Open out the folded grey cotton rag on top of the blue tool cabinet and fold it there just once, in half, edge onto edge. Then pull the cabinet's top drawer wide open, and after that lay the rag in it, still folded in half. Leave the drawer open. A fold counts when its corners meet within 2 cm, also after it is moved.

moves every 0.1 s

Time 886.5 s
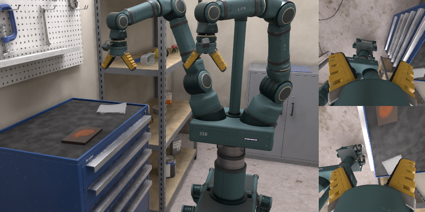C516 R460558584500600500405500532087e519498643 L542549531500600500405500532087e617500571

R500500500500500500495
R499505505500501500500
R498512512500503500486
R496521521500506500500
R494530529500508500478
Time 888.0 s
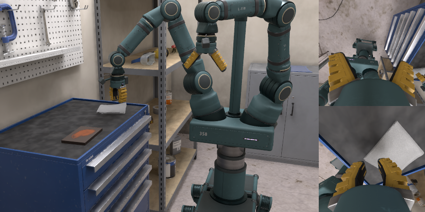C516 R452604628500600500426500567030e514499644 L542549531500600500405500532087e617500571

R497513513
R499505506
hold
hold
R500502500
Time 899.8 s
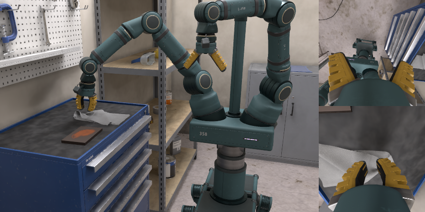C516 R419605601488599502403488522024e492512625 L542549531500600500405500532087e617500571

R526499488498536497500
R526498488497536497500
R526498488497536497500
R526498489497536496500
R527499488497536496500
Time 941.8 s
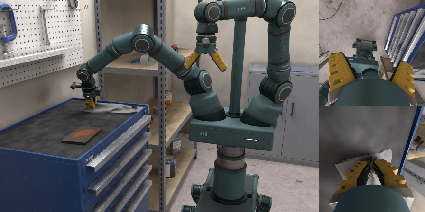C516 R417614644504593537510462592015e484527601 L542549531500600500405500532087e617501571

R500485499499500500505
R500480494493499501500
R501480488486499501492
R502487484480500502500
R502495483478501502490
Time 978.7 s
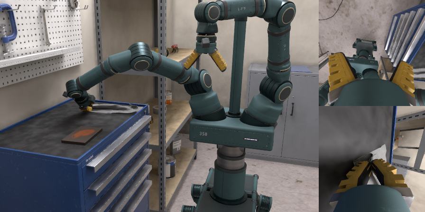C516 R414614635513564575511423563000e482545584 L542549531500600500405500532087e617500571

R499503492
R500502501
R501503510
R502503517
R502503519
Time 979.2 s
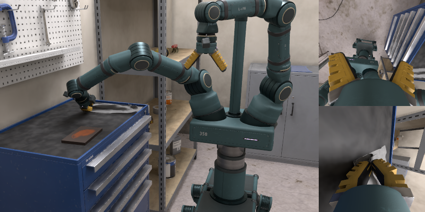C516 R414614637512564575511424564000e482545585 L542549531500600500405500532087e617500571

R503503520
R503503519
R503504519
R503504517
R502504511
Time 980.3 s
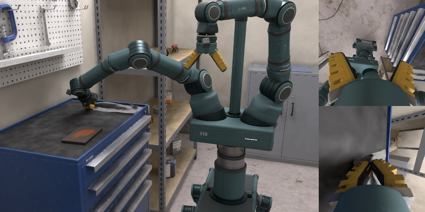C516 R415614645512564576511423563000e480544588 L543549531500600500405500532087e617500571

R493503490
R496501494
R498498498500500499514
R500496501
R501495503
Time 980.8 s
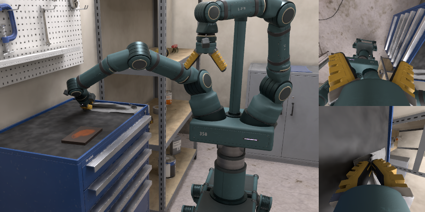C516 R413613643513564576510423563004e480544588 L542549531500600500405500532087e617500571

R501495504
R500496503
R499492498
R499488492499500500500
R499484489495500501500
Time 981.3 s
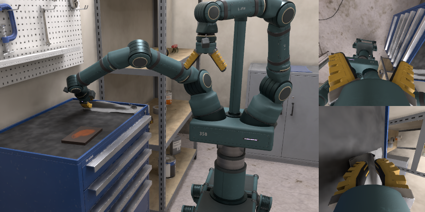C516 R413609642513565575510424564016e481542588 L542549531500600500405500532087e617500571

R500484490490501503503
R502490496481502504500
R504495503473503505505e507464535
R504497508469503506500
R505498507468503507500
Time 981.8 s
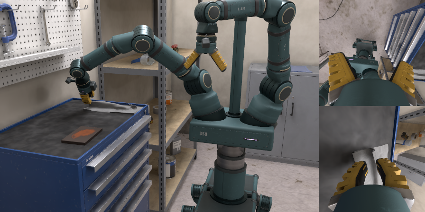C516 R414605641509588547518453586023e484526602 L542549531500600500405500532087e617500571

R505499506469503507500
R504498506471503506500
R503498505477502505500
R502498503484501504500
R501499501491501502500
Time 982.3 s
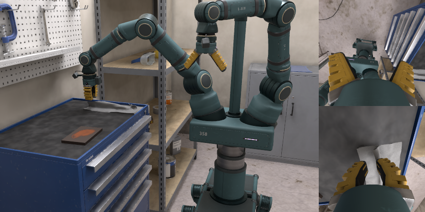C516 R416604644500600503524497597023e488516623 L542549531500600500405500532087e617500571

hold
hold
R505504505500499500500
R511509510
R511513511500499500500
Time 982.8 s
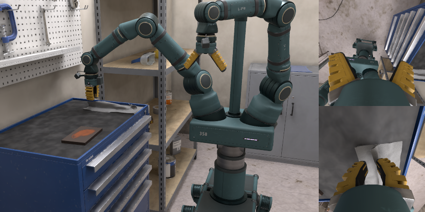C516 R418605646500600500524500597023e489515625 L542549531500600500405500532087e617500571

R508516508500499500500
R504518503
R502516501
R501509501
hold
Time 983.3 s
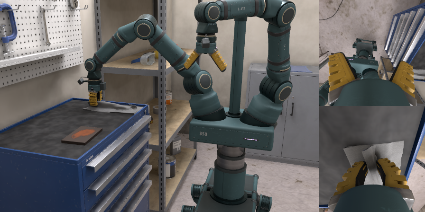C516 R420613648500600500523500597023e487517625 L542549531500600500405500532087e617500571

hold
R500500499500500500487
hold
hold
hold
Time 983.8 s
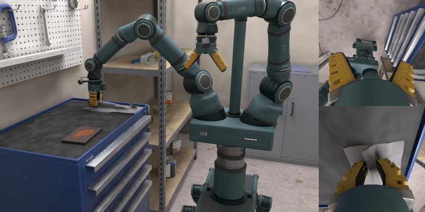C516 R420613648500600500523500597018e487517625 L542549531500600500405500532087e617500571

hold
hold
R500500500500500500494
R500500500500500500494
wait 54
R500500500500500500505
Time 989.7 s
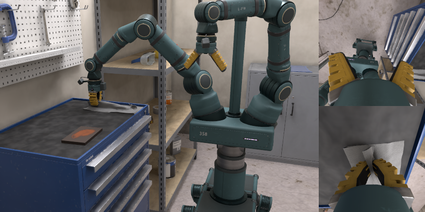C516 R420613648500600500523500597003e487517625 L542549531500600500405500532087e617500571

hold
R500500500500500500495
hold
hold
hold
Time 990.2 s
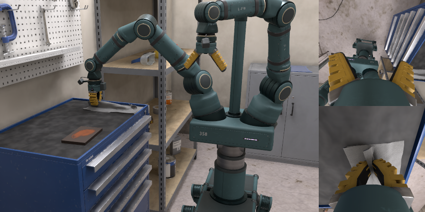C516 R420613648500600500523500597001e487517625 L542549531500600500405500532087e617500571

hold
hold
hold
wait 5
R499499500504500499500
R499498500508500498500
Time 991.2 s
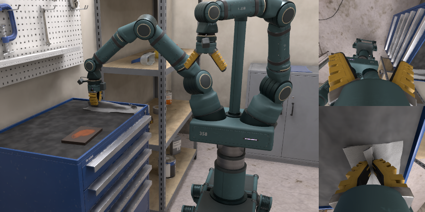C516 R420613648501600504523496597001e487517624 L542549531500600500405500532087e617500571

R500497499510501497500
R500497499512501497500
R500496500517501495500
R500494499522502494500
R500493498525502494500e496520457
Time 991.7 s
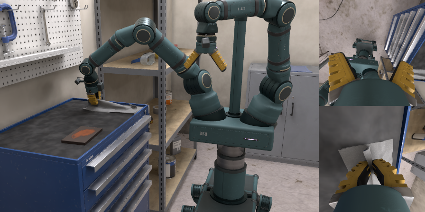C516 R420610648509594532524466591001e486521613 L542549531500600500405500532087e617500571

R500493499525502494500e495525456
R501495503525502493500
R502496508526501493500
R503498512524500493500
R504499514520500494500
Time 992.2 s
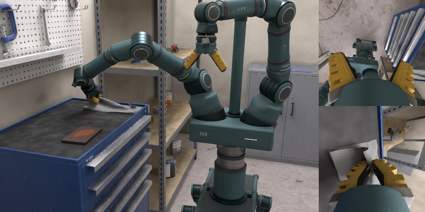C516 R421608651520570569519428567001e483535593 L542549531500600500405500532087e617500571

R503500510512500497500
R501500505
hold
R501500500
hold
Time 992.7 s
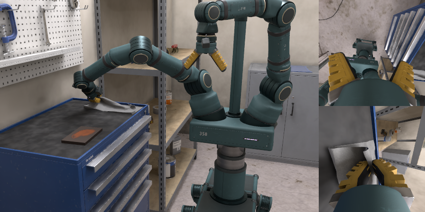C516 R422608653521564574518423562001e482539590 L542549531500600500405500532087e617500571

R499503500500502500500
R498509499500505500500
R498513500500507500500
R499514501500507500500
R501510504500505500500
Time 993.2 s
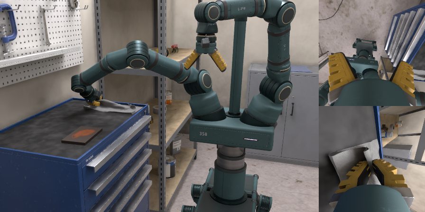C516 R421612653527564572523423560001e479544591 L542549531500600500405500532087e617500571

R503505506
R502501506
hold
hold
hold
R499493497
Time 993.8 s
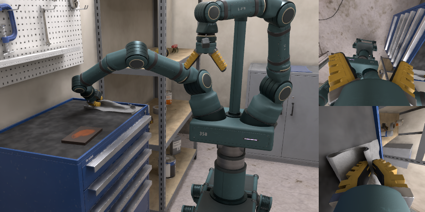C516 R422613655528564571524423560001e478544592 L542549531500600500405500532087e617500571

R498487495500501500500
R497488494
R497495494
R496503492499500500500
R496509490498500500500
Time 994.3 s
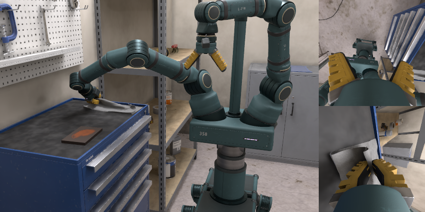C516 R420610652529565571524424560001e478543591 L542549531500600500405500532087e617500571

R496510490498500501500
R496509490498500501500
R497505493
hold
hold
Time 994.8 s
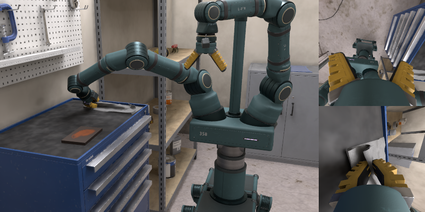C516 R419613648528567569525425562001e478545591 L542549531500600500405500532087e617500571

hold
R500500500496500502500
R500501499491500504500
R500501499489500505500
R500501499488500505500
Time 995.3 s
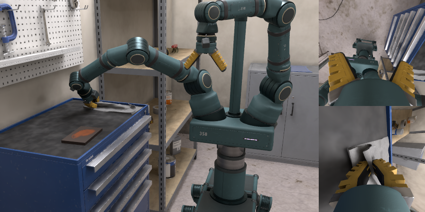C516 R419614647525574562528433569001e479540594 L542549531500600500405500532087e617500571

R499501499484500506500
R499502499478500508500
R500502500476501510500
R501502501475501510500
R501502501475500510500
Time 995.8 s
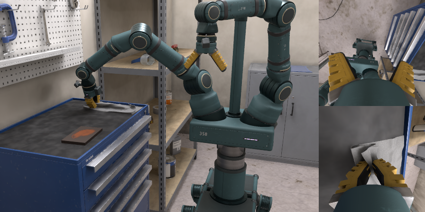C516 R418615647513594530536467587001e481527609 L542549531500600500405500532087e617500571

R501502503477500510500
R503502509480500509500
R505501514485500506500
R507501516492500503500
R507501517
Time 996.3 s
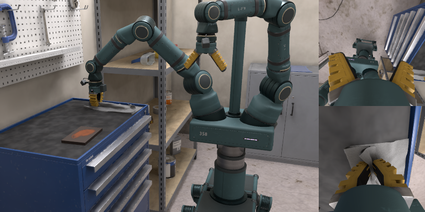C516 R420616652500600501538499592001e485519625 L542549531500600500405500532087e617500571

R507501516
R506501515
R504502510
R502504504500500500500
R500504500
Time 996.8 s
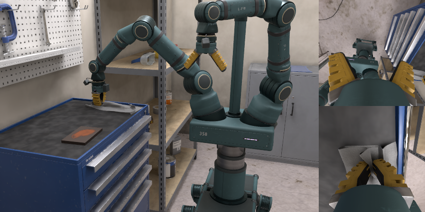C516 R423617658500600500538500592001e485518628 L542549531500600500405500532087e617500571

R500504500
hold
R500503500
hold
hold
R498503495
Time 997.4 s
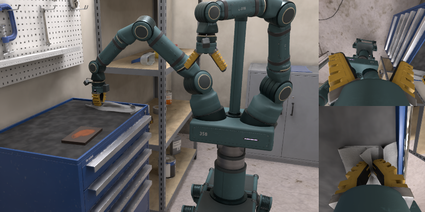C516 R423617658500600500538500592001e484519628 L542549531500600500405500532087e617500571

R497503491
R496503487
R496503487
R495503487
R496503489
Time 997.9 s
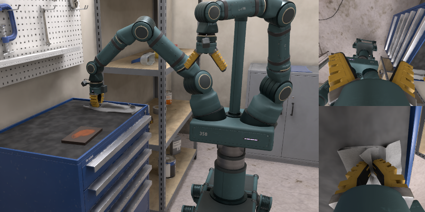C516 R421617652500600500538500592001e484519626 L542549531500600500405500532087e617500571

R497503492
hold
hold
hold
R500500499500500500514
R500496499500500500529
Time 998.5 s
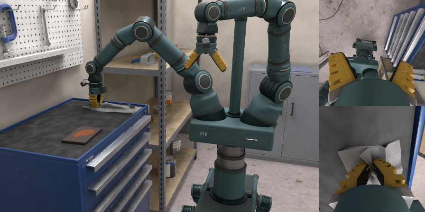C516 R420617651500600500538500592001e484519625 L542549531500600500405500532087e617500571

R500495499
R500493500
R500489500
R501484499
R509482496
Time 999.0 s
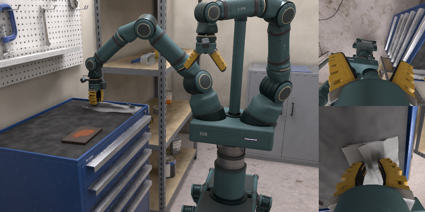C516 R421611651500600500538500592031e487517626 L542549531500600500405500532087e617500571

R520482493500499500500e522481504
R530487490500498500500
R537494487
R537498487500498499500
R535499488
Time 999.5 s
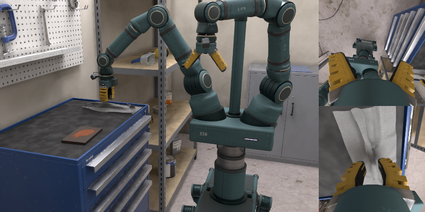C516 R437606645500600500535500594031e501506632 L542549531500600500405500532087e617501571

R527499491500499500500
R519499493500499500500
R509500497
hold
R500500500
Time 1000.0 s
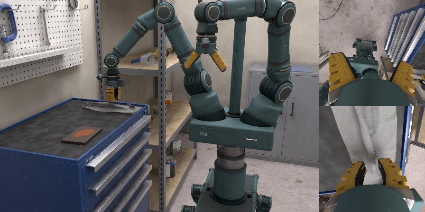C516 R444606643500600500534500594031e508502640 L542549531500600500405500532087e617501571

hold
R500501499
R497509499500498500500
R496517498500497500500
R496521499500498500500
R499521500500499500500
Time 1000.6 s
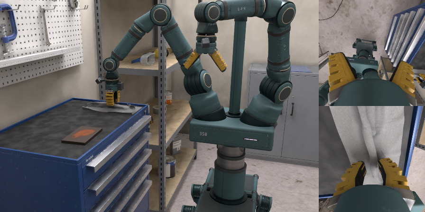C516 R443612642500600500532500595031e503504634 L542549531500600500405500532087e617501571

R500517501
R500511500500500500506
R500505500
hold
hold
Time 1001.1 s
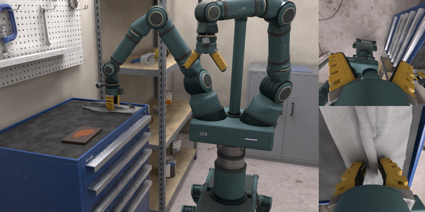C516 R443617642500600500532500595032e500506630 L542549531500600500405500532087e617501571

hold
hold
R500501500500500500506
R501502502
R502501504500500500507
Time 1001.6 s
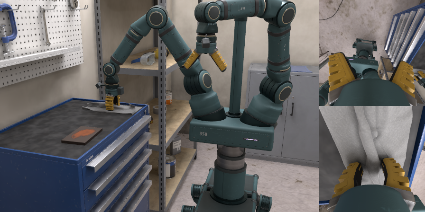C516 R443617642500600500532500595045e500506630 L542549531500600500405500532087e617501571

R503502506
R502502507500500500506
R502502507
R502502506
R502502506
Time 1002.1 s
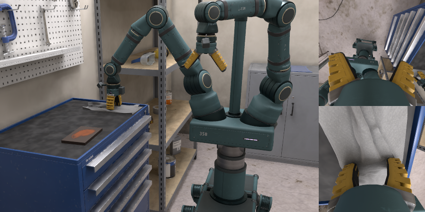C516 R444617645500600500532500595061e500506632 L542549531500600500405500532087e617501571

R502501506
R501494504
R499485502500500500490
R492476501
R483473501500501500475
